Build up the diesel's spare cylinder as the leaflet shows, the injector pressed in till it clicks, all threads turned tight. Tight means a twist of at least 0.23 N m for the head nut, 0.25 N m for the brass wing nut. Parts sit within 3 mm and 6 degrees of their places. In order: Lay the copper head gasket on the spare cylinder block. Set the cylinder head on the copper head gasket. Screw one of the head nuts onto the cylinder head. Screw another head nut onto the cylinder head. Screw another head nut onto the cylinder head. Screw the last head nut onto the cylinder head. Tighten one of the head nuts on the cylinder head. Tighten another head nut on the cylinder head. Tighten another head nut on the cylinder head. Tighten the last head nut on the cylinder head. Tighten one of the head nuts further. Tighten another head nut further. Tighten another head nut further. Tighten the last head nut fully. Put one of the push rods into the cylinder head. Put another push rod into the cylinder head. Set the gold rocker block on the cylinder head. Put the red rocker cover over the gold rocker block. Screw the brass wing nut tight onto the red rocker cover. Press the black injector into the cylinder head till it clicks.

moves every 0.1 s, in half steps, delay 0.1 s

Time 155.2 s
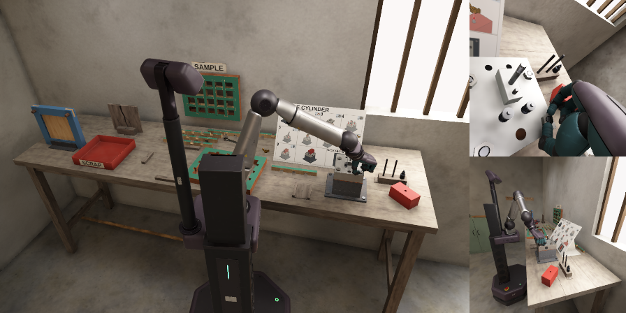C535 R622731542500600500593499537004t516535606i518562608m506545562r490542556l478541551e519640537

hold
hold
hold
hold
R500502500500512500500
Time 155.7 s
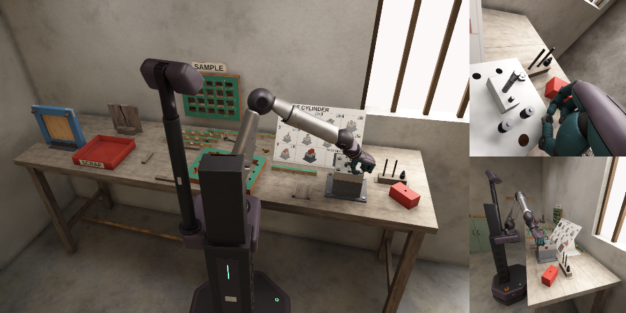C535 R622731542501600501597499523004t516535606i518562608m506545562r490542556l478541551e517640541

R500502500500522500500
R500502500499528502500
R500502500499528502500
R500502500500522500500
hold
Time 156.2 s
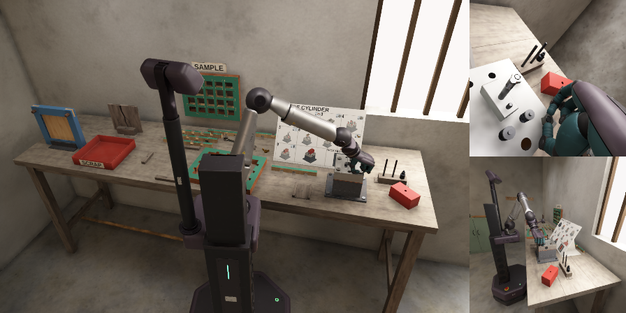C535 R622731543500600500600500509004t515535606i518562608m506545562r490542556l478541551e515642546

R501502498500506500500
hold
hold
R501500498500494500500t507523484i506474481r500501500
R501500498500486500500t502509496i501490496
R501500498500480500500t500499500i500501500r500499500
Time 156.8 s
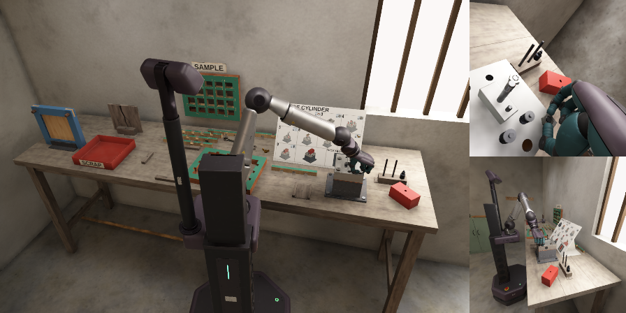C535 R622731543501600501600499506004t516535606i518562608m506545562r490542556l478541551e515642548

R501500498500480500500t500497500i500504500r500499500
R500500500500484500500t500495501i500506500
R500496500500490500500t500493500i499506500m500499505r500500503l500500503
R498480499t501495500i499502500m500498507r500499504l500499503e495498501
R500464500500494500500t501498500m500498507r500499507l500500504
